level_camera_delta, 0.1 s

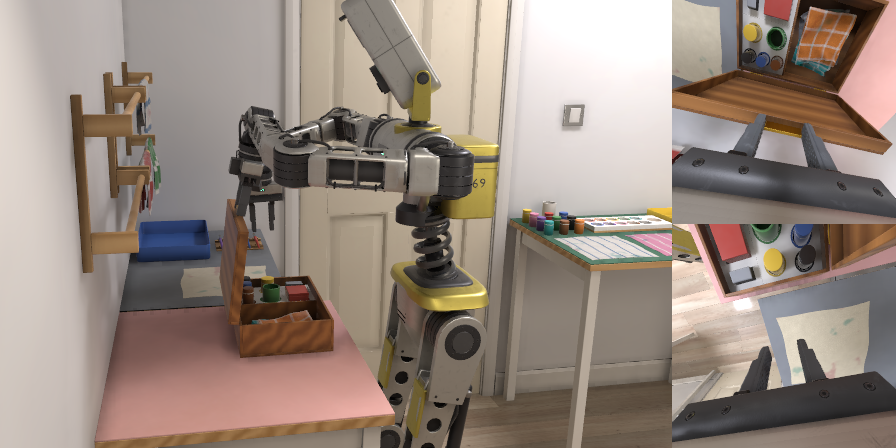R -191 519 1943, 5 100 1, -97 5 -22, 37. L -218 405 1687, -22 98 -1, 21 4 -98, 50. Base. Camera 716, 0 25 97, 100 -2 0

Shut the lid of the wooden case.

R500500500 L513504503500500499494 B500500500
